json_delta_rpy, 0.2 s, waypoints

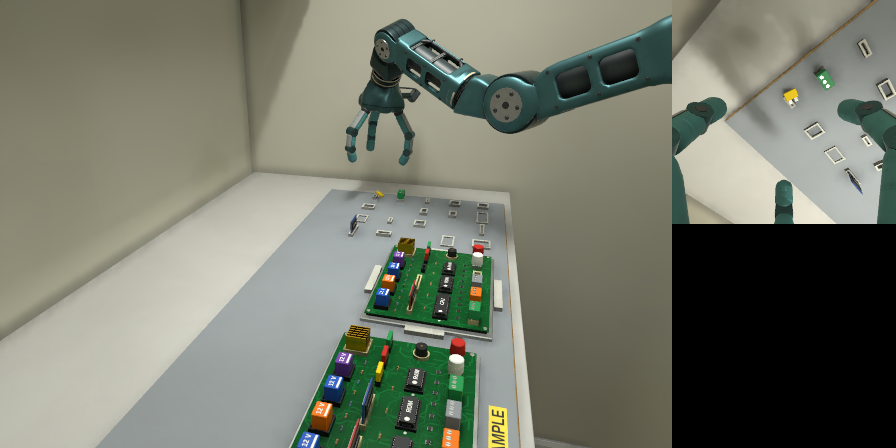R 706 -74 114, 8 5 -100, -72 69 -2, 108, tips 0 -65 153, 54 31 153, -52 30 153. Base. Camera 77 787 388, 60 -70 -38, -76 -65 0

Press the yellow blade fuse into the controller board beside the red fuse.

{"arm": {"position": {"x": -0.5, "y": -1.0, "z": -3.4}, "rotation": {"roll": 1.8, "pitch": -1.8, "yaw": -4.6}, "grip": 0.62, "thumb": {"thumb_x": 0.0, "thumb_y": 7.6, "thumb_z": 0.0}, "index": {"index_x": -9.0, "index_y": -5.0, "index_z": 0.0}, "middle": {"middle_x": 10.0, "middle_y": -6.0, "middle_z": 0.0}}, "base": {"forward": -0.1, "left": 0.0, "turn_left": 0.0}}
